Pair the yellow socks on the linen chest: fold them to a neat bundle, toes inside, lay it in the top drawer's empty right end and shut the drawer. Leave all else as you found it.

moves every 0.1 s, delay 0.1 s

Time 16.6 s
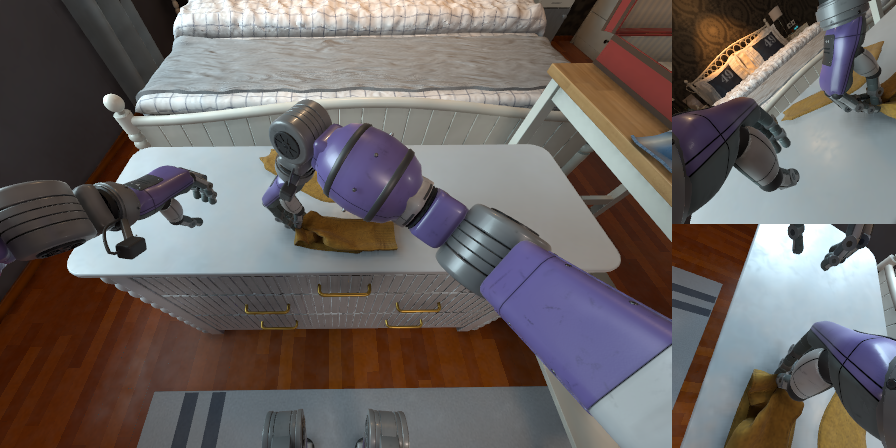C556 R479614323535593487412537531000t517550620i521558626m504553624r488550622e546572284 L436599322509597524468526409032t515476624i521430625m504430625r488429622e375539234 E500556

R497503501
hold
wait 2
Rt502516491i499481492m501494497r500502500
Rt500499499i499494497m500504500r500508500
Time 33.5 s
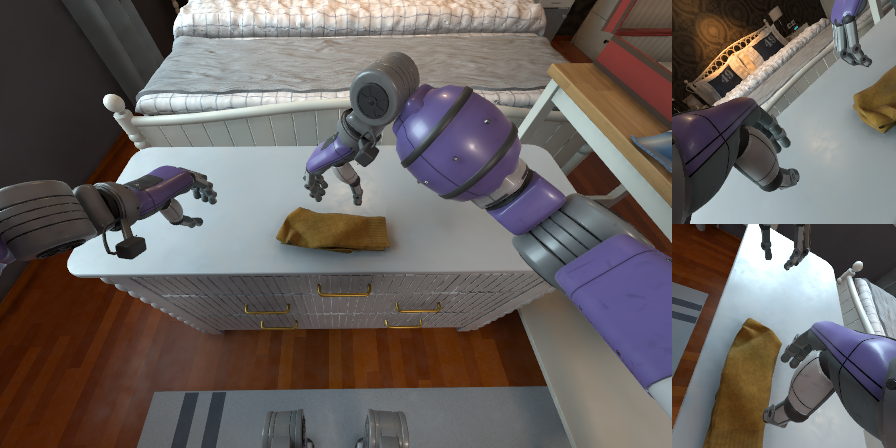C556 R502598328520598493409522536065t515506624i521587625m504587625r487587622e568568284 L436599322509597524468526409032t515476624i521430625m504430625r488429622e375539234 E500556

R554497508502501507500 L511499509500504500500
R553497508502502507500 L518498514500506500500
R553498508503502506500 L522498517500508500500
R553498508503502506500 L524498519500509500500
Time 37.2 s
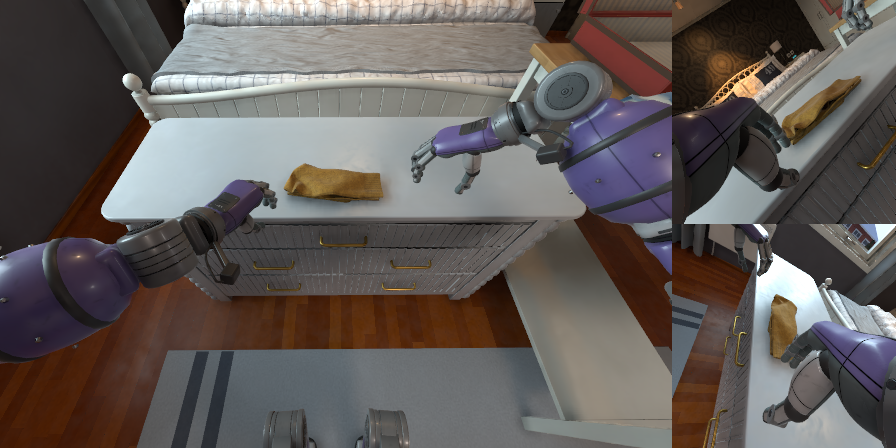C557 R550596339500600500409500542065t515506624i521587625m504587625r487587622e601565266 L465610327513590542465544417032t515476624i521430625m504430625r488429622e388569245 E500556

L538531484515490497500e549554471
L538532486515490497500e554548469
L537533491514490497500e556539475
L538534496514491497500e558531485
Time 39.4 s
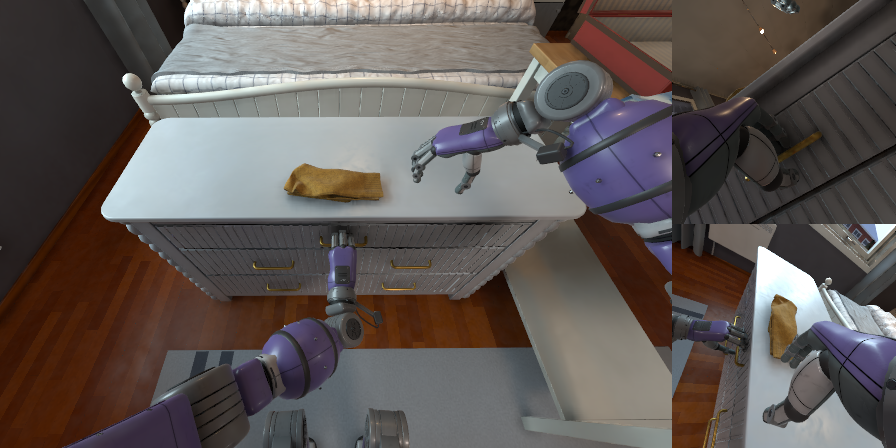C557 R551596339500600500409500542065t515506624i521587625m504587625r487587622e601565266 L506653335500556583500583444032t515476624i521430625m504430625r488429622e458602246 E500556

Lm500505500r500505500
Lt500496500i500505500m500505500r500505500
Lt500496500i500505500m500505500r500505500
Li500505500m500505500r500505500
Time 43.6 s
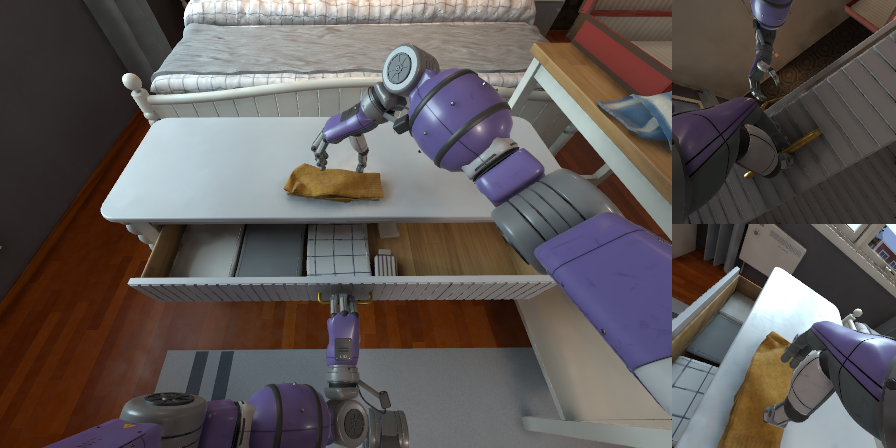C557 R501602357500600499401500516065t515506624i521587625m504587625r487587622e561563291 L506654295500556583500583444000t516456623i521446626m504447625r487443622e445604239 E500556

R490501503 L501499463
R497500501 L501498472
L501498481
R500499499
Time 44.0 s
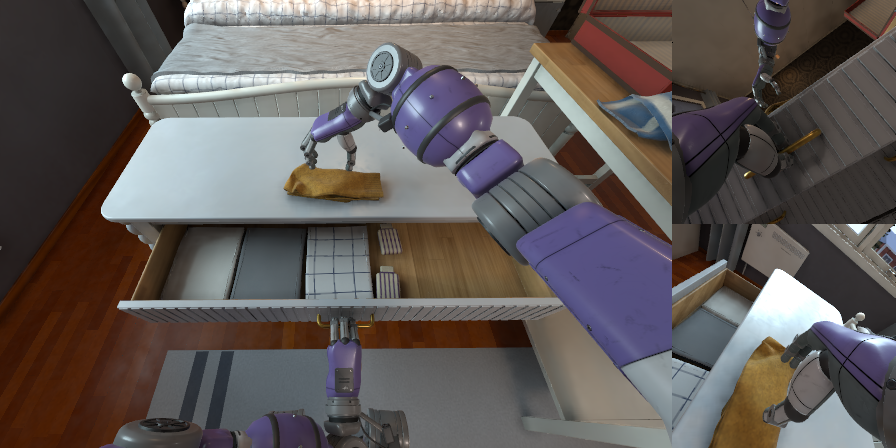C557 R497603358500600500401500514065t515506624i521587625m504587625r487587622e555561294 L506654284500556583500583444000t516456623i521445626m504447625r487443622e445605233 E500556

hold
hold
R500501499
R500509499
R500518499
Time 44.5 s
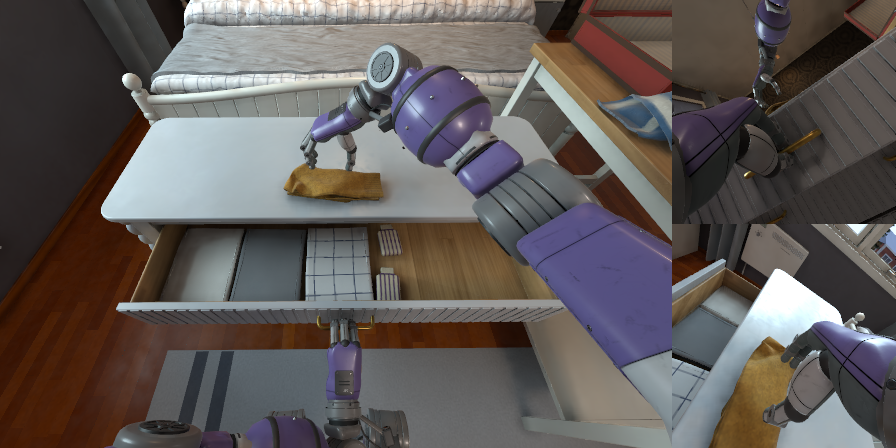C557 R497603358500600500401500514065t515506624i521587625m504587625r487587622e555561293 L506654283500556583500583444000t516456623i521445626m504447625r487443622e445605232 E500556

R500528499
R500531499
R500526500
R500517500
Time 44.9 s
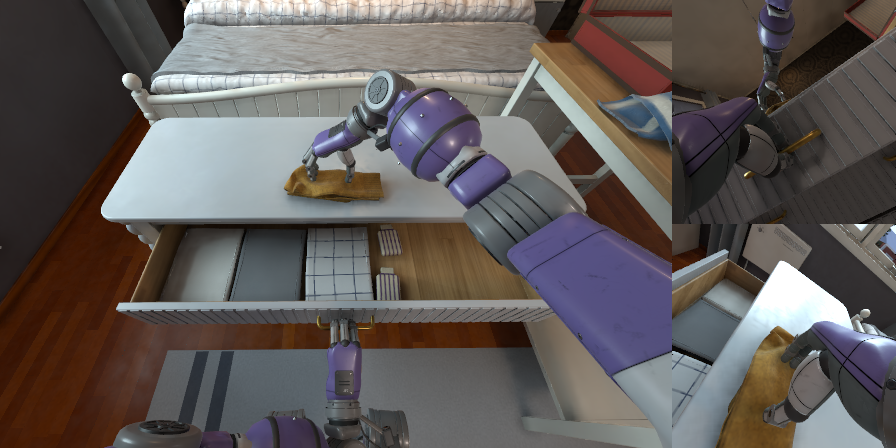C557 R497614358500600500401500514065t515506624i521587625m504587625r487587622e553564292 L506654283500556583500583444000t516456623i521445626m504447625r487443622e445605232 E500556

R500510499
R501508499500500499500
R501506499m500501501
R501505499t500502500
R501504499
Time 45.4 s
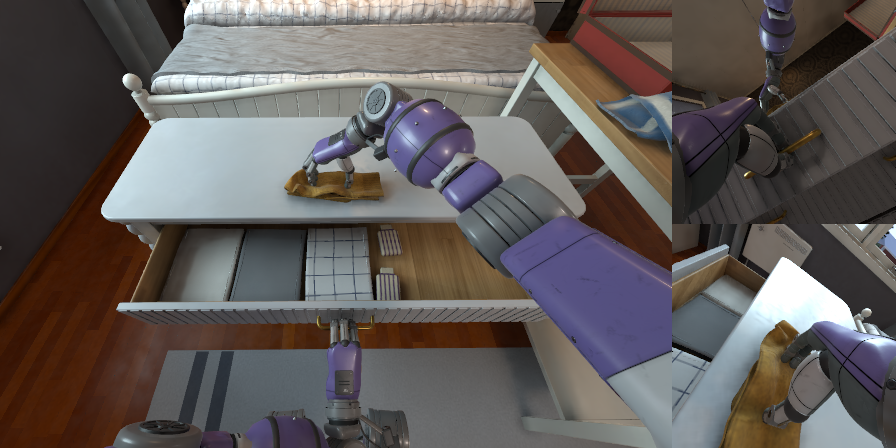C556 R497614362499600501401499513065t515506624i521586625m504586625r487587622e553563295 L508651287499556583501583444000t516456623i521445626m504447625r487443622e447602235 E500556

Rt499502500
hold
Rt499502500i499501501
Rm499502501
hold
Rt500502500
Rt500505500i500499499m500497500r500497500
R501504499t500506500i500498499m500495500r500495500
Rt500506500i500497499
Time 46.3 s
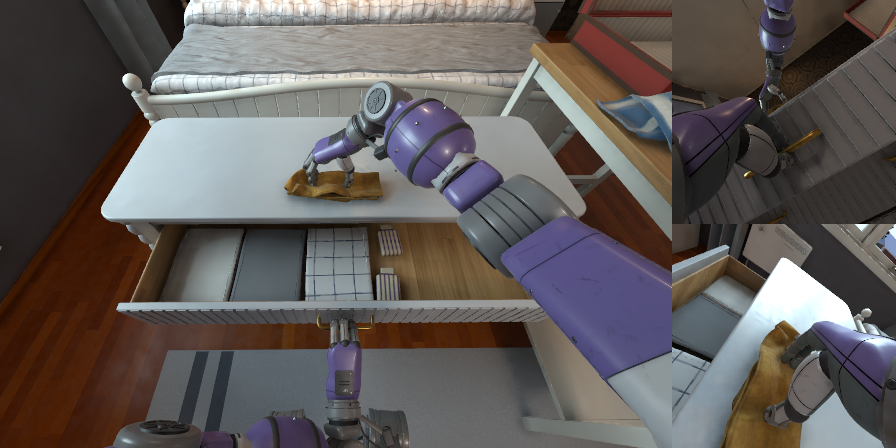C557 R496617359499600501401499514063t515508624i521586625m504585625r487586622e551565292 L506654284500556583500583444000t516456623i521445626m504447625r487443622e445605232 E500556

Rt500506500i500494500m500495500r500495500
Rm500495500r500495500
Rt500505500i500494500m500495500r500495500
Ri500494500m500495500r500495500
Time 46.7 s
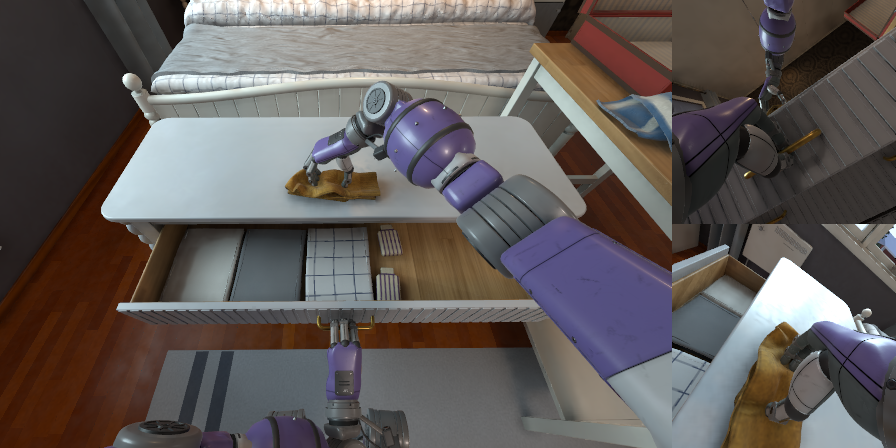C557 R496617359499600501401499514054t515512624i521583625m504581625r487580622e551565292 L506654283500556583500583444000t516456623i521445626m504447625r487443622e445605232 E500556

Rt500504500m500495500r500495500
Rt500504500i500495500m500495500r500495500
Rt500504500i500495500m500495500r500495500
Rt501504500m500495500r500495500
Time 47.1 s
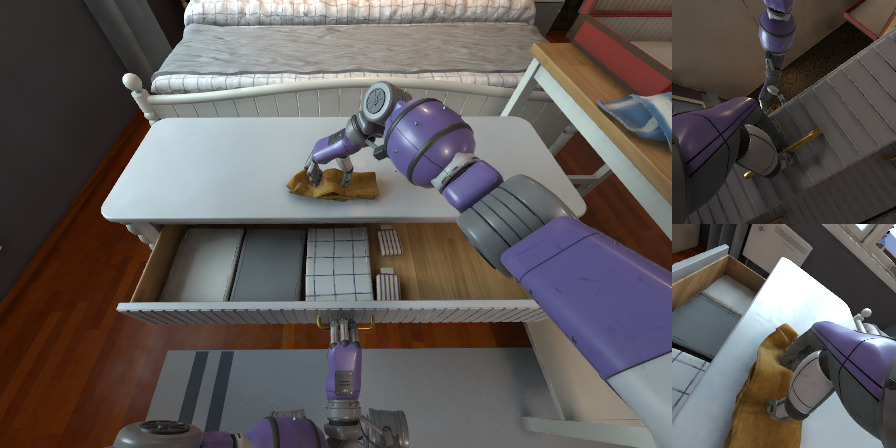C557 R496617359499600501401499514048t514515624i521579625m504577625r487574622e551565292 L506654283500556583500583444000t516456623i521445626m504447625r487443622e445605232 E500556

Rt501505500i500495500m500495500r500495500
Rm500496500r500495500
Rt500505500i500496500m500496500r500495500
Rt500505500i500496500m500496500r500494500
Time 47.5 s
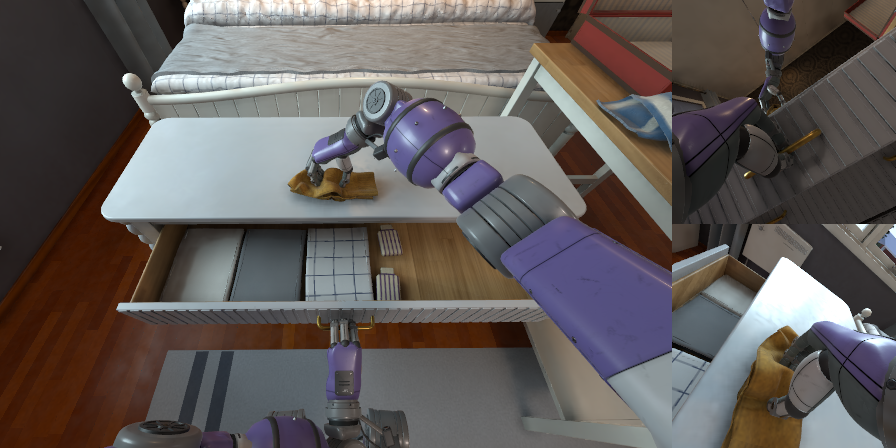C557 R496617359499600501401499514041t515518624i521576625m504572625r487568622e551565292 L506654283500556583500583444000t516456623i521445626m504447625r487443622e445605232 E500556

Ri500496500m500496500r500494500
Rt500505500i500496500m500496500r500494500
Rt500505500i500496500m500496500r500494500
Rt500506500i500496500m500496500r500494500
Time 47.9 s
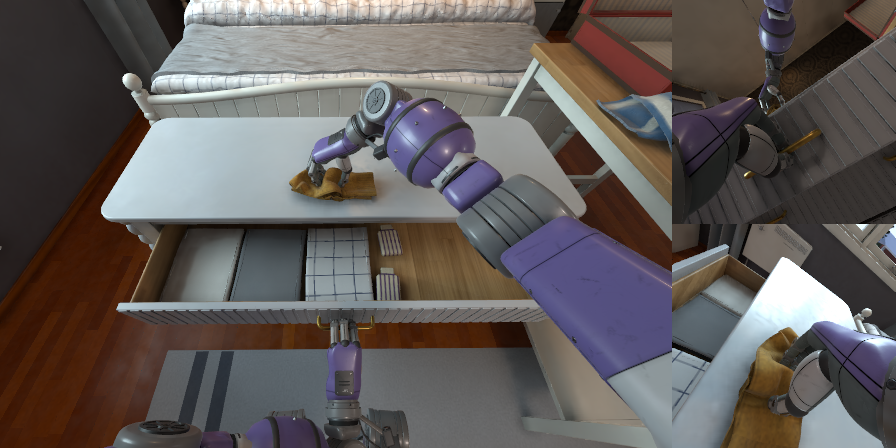C557 R496617359499600501401499514035t515521625i521574625m504568625r487562622e551565292 L506654283500556583500583444000t516456623i521445626m504447625r487443622e445605232 E500556

Rt500506500i500496500m500496500r500494499
Rt500506499i500496500m500496500r500494499
Rt500507499i501496500m500496500r500494499
Ri501495500m500495500r500495500
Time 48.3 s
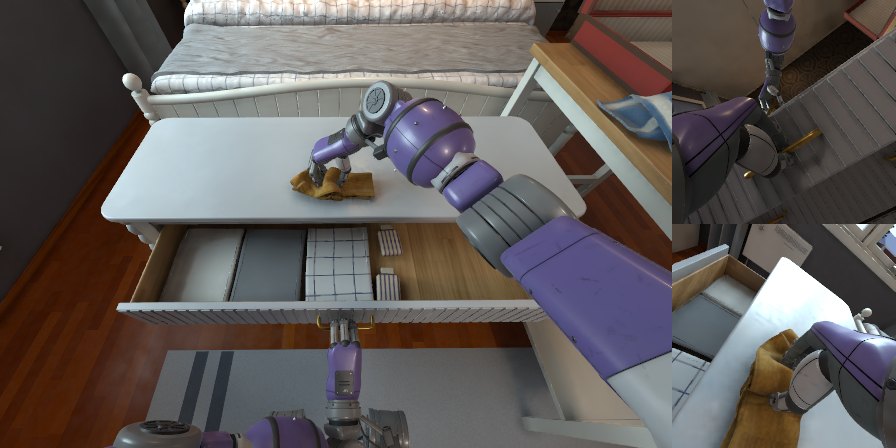C557 R496617359499600501401499514028t514524625i520571625m504565625r487556622e551565292 L506654283500556583500583444000t516456623i521445626m504447625r487443622e445605232 E500556

R502503499t501506500m500495500r500495500
Ri500495500m500495500r501494500
R502504499t501506500i500495500m500495500
Rt500503500i500495500m500494500
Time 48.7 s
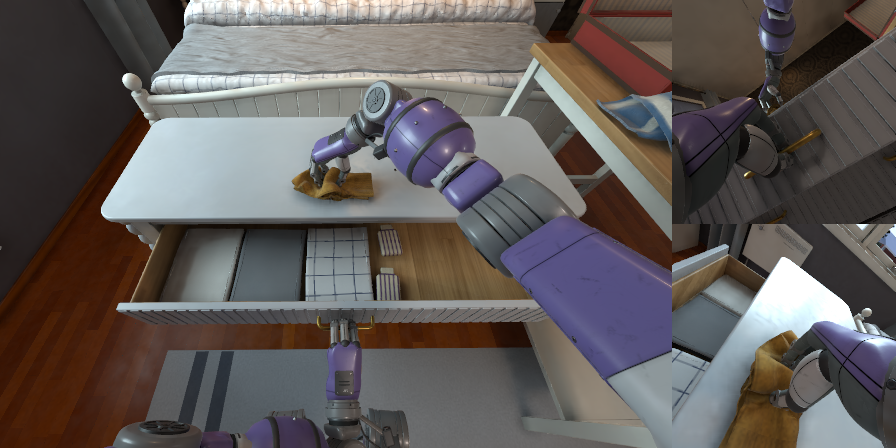C557 R496617359499600501401499514022t515526625i521567625m504561626r487550622e551565292 L506654283500556583500583444000t516456623i521445626m504447625r487443622e445605232 E500556

Ri500494500m500494500r500497499
Ri500494500m500494499
Ri500493500m500498499
Ri500493499
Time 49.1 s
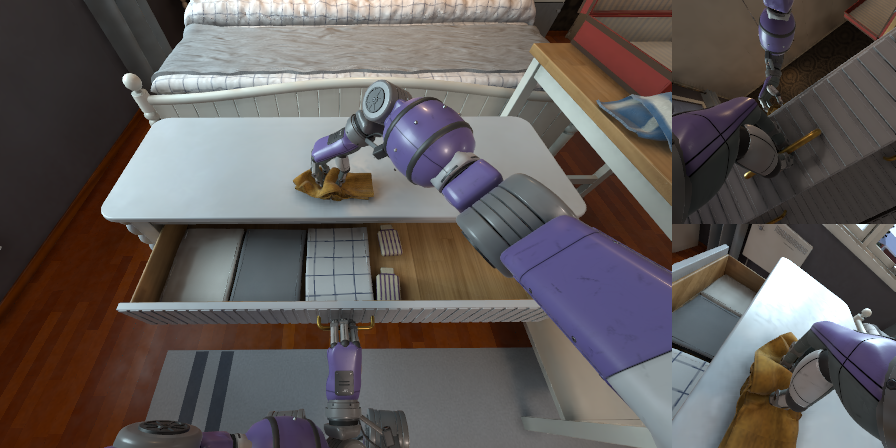C557 R496616359499600501401499514019t515526625i521563626m504557626r487548622e551565292 L506654283500556583500583444000t516456623i521445626m504447625r487443622e445605232 E500556

Rt500506499i500496499m500498499r500501500
Rt502520495i500490497m500494498r500504500
R503504498t503532489i499484494m501491496
Rt505539483i499479491m501489495
Rm501489495
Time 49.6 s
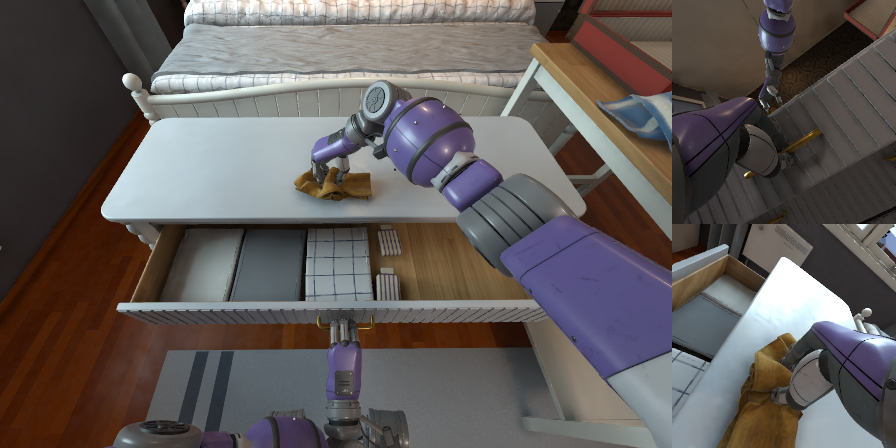C557 R496616359500600501401499514010t515532624i521559626m504555625r487551622e551565292 L506654283500556583500583444000t516456623i521446626m504447625r487443622e445605232 E500556

Rt504532485r500499500
Rt504532485i498482492
Rt504533485i498481492m500488495
Rr500498500
Rm501487495
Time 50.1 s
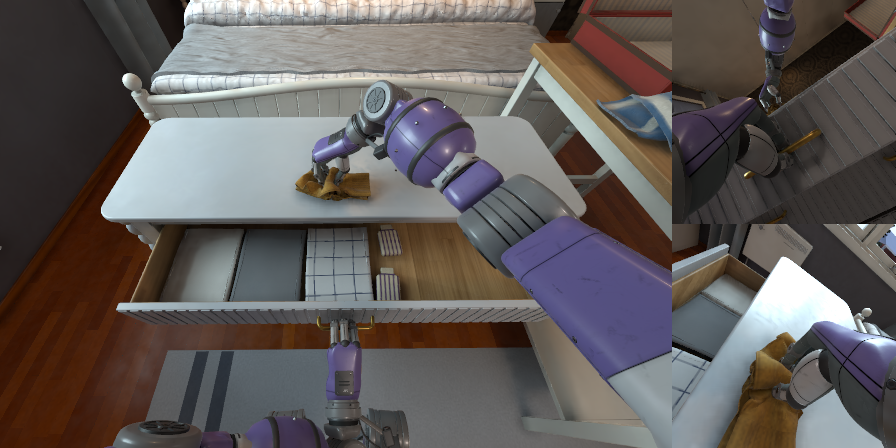C557 R497617359500600501401500514007t515534624i523557625m503555625r487551622e551565292 L506654283500556583500583444000t516456623i521446626m504447625r487443622e445605232 E500556

Rt504534484
Ri495482492r501498499
hold
hold
R500499499m500487494
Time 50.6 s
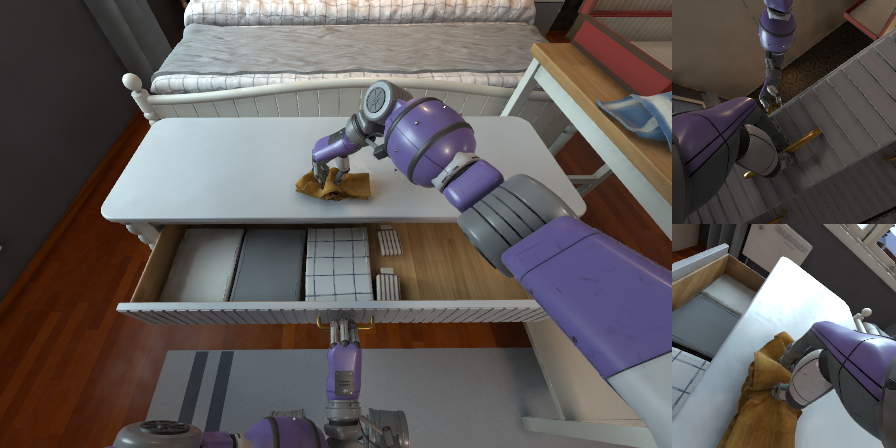C557 R497616359500600501401500514007t516534624i524556625m504555626r488550622e551565292 L506654283500556583500583444000t516456623i521445626m504447625r487443622e445605232 E500556

R501496499
R501489499t503535484
R501480499500499500500i496481492
R500471499500498500500r500498500
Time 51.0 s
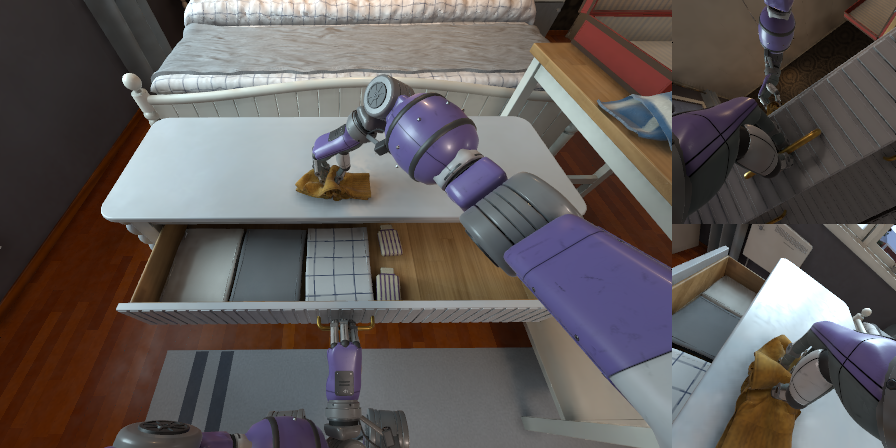C557 R497613359500600500401500514006t516534624i524556625m502554626r488550622e552565292 L506654283500556583500583444000t516456623i521446626m504447625r487443622e445605232 E500556

R500465499499498500500
R500461500499497500500t503536484m503487494
R500459499500496499500t503537483i491485493r500498499
R500459499500496499500
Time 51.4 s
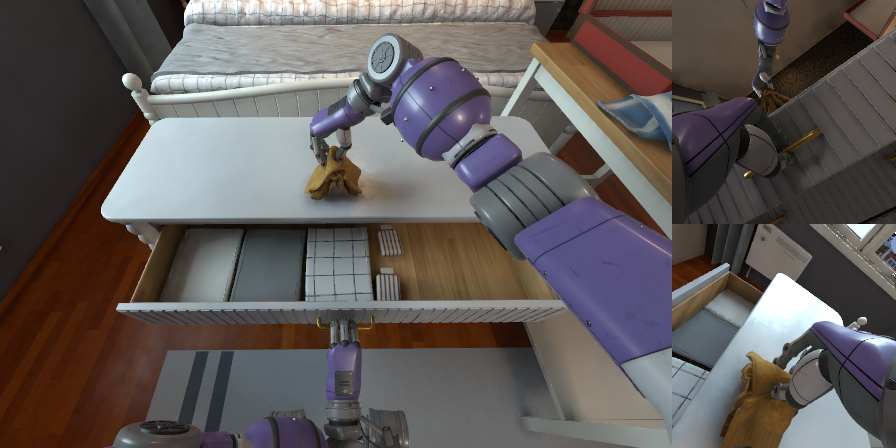C557 R497598359500600500400500510006t516533625i529553625m504555627r487549622e554560294 L506654283500556583500583444000t516456623i521446626m504447625r487443622e445605232 E500556

R500458499500497500500i491484493m499485493
R500463499499497500500i493482492
R500468500499497500500i496480491
R499477500500498500500i501478491
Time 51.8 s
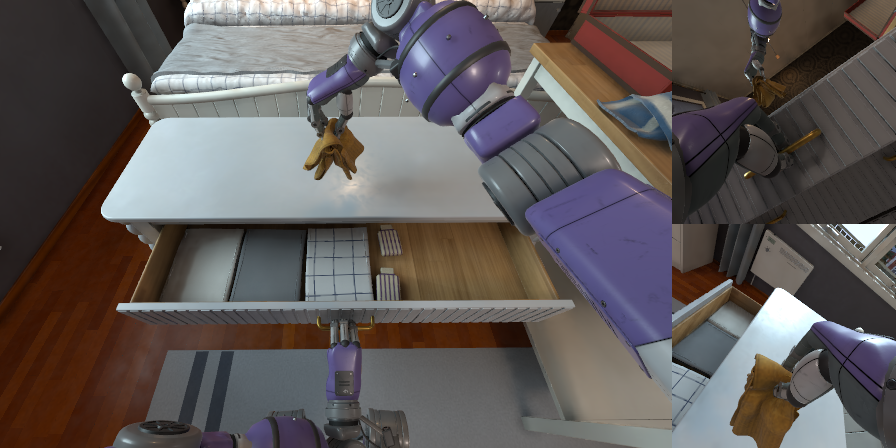C557 R497581359501600499400501505004t513536624i516557626m501554627r487548622e553552297 L506654283500556583500583444000t516456623i521446626m504447625r487443622e445605232 E500556

R500486499500499500500i504478491r500499500
R500493499t506535484
Ri499478490m504486493
hold
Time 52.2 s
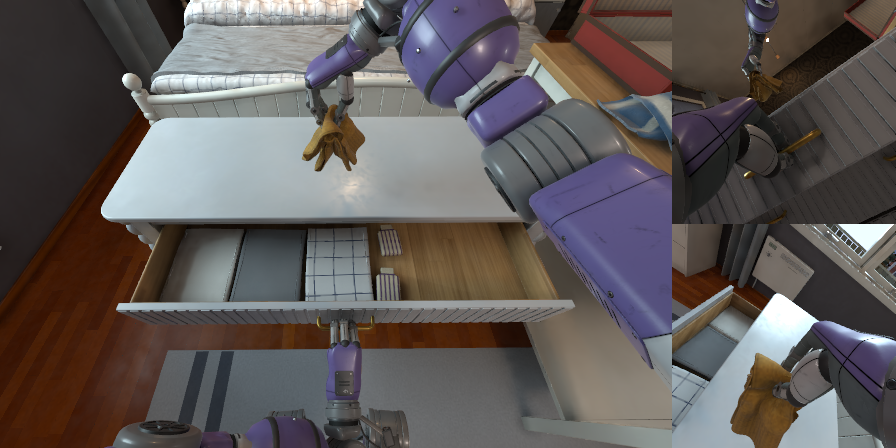C557 R497576359500600499400500503004t514536624i518557626m501553627r487548622e553548299 L506654283500556583500583444000t516456623i521446626m504447625r487443622e445605232 E500556

Rt505536483i501477490
hold
hold
Ri500476490m504486493
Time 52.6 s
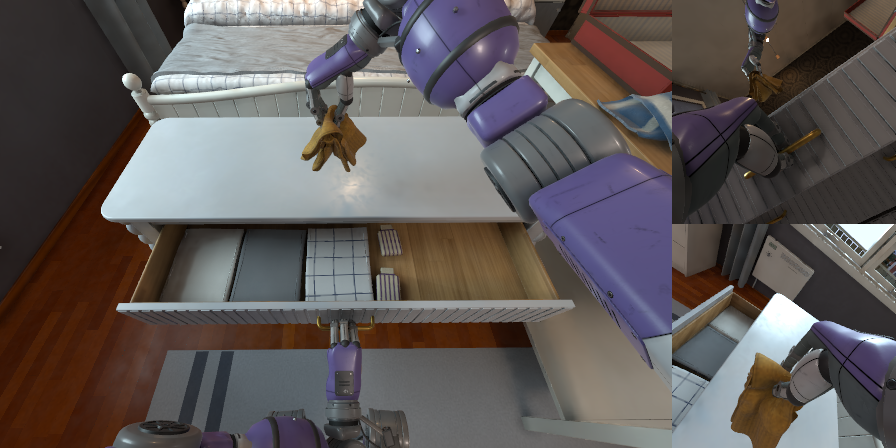C557 R497576359500600499400501503004t515536625i519557626m501553627r487548622e552548299 L506654283500556583500583444000t516456623i521446626m504447625r487443622e445605232 E500556

hold
R500499499
Rt504537482m504485492
hold
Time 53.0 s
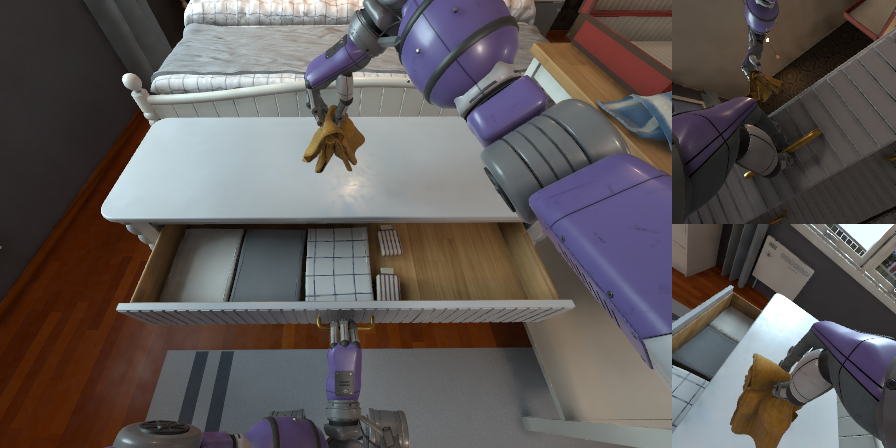C557 R497576359500600499400500503004t515535625i521556627m501553627r487548622e552548299 L506654283500556583500583444000t516456623i521446626m504447625r487443622e445605232 E500556

hold
Rm497484492
Rt502538482
hold
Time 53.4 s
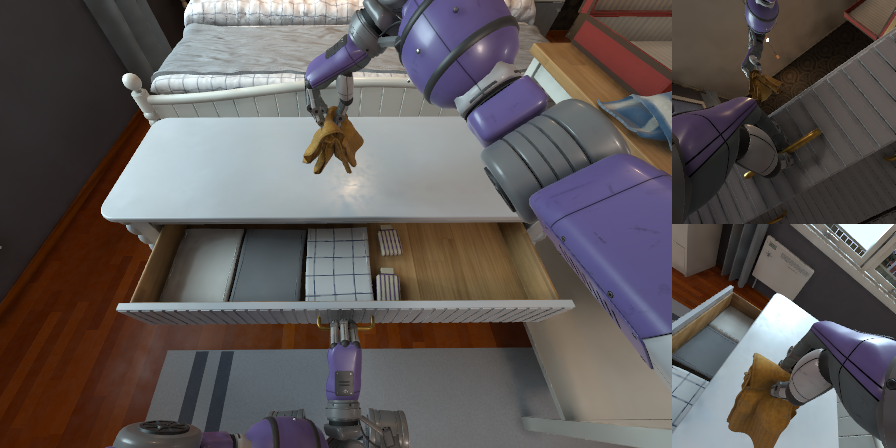C557 R497576359500600499400500503004t516535625i522556627m505553628r487548622e552548299 L506654283500556583500583444000t516456623i521446626m504447625r487443622e445605232 E500556

hold
hold
Ri498477489
hold
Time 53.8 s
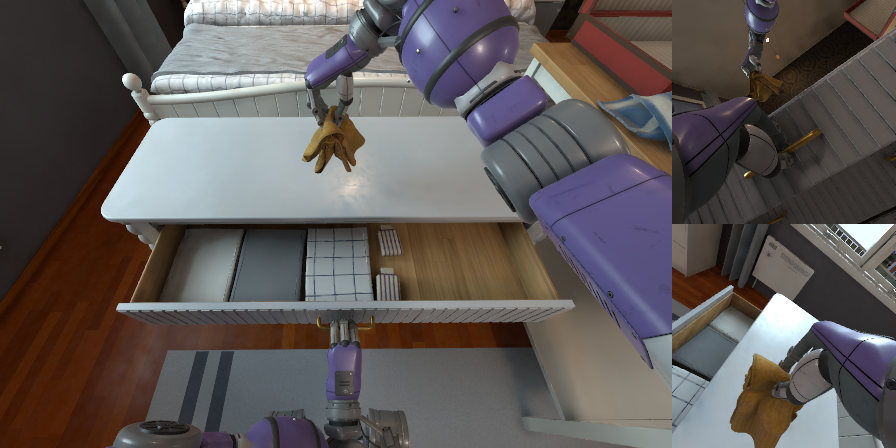C557 R497576359500600499400500503004t516535625i522556627m501552627r487547622e553548299 L506654283500556583500583444000t516456623i521446626m504447625r487443622e445605232 E500556

hold
Rt504538482
hold
hold
Ri499476489
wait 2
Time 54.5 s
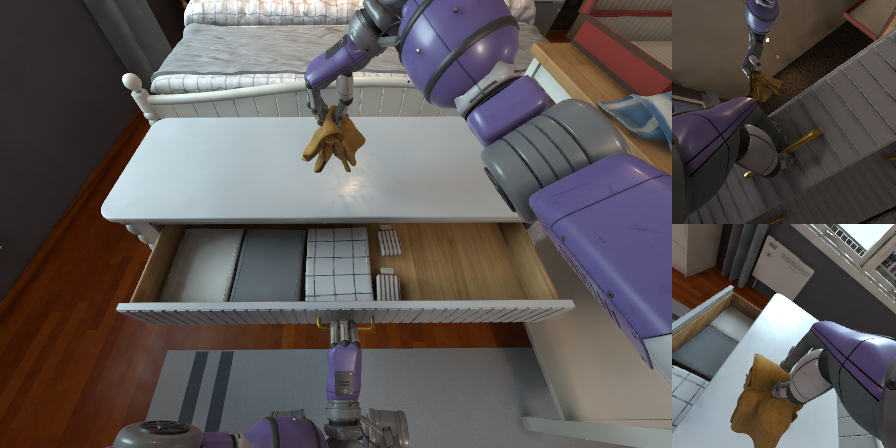C557 R497576359500600499400501503004t515535625i520556627m501552627r487547622e553548299 L506654283500556583500583444000t516456623i521446626m504447625r487443622e445605232 E500556

hold
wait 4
R501500498
R504500495
R508501490500500501500
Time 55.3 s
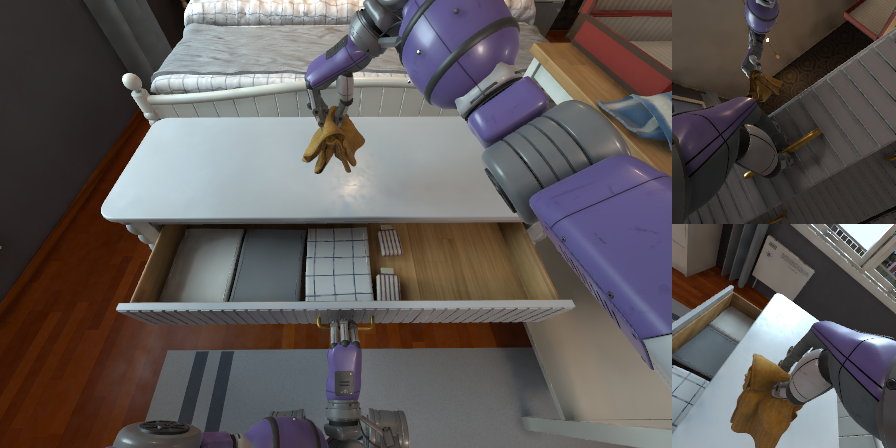C557 R497576358501600499400501503004t516535625i522556627m501552627r487547622e553548299 L506654283500556583500583444000t516456623i521446626m504447625r487443622e445605232 E500556

R516503481500500502500e528518490
R524506471500500503500
R530507464500500504500
R533508460500500504500
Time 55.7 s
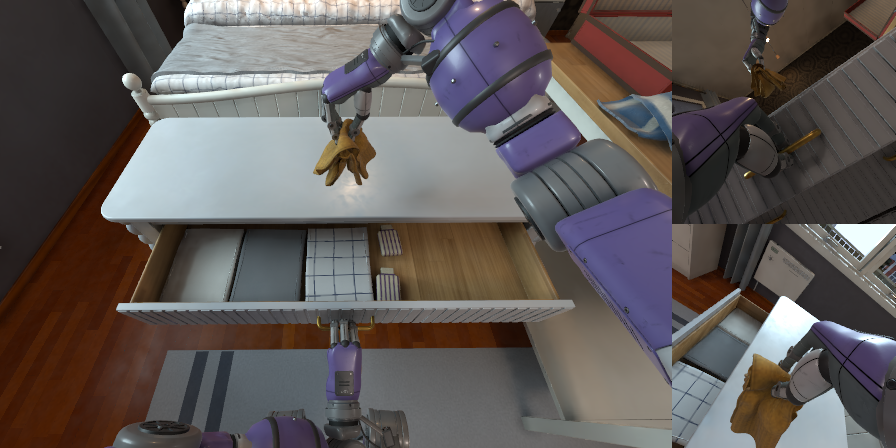C557 R505578349497600500400497504004t516535625i522556627m501552627r487547622e564555294 L506654283500556583500583444000t516456623i521446626m504447625r487443622e445605232 E500556

R535508458500499504500
R535508458500499504500
R536510458500500505500
R536511460500500505500
